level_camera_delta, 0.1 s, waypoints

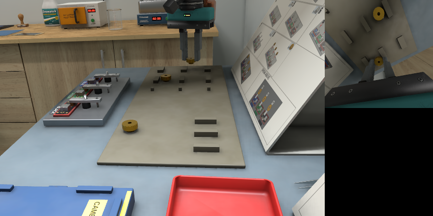R 67 186 797, 0 100 0, -91 0 41, 24. Camera 230, -2 38 92, 100 5 0

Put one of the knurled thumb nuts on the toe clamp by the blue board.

R471470486500465500495
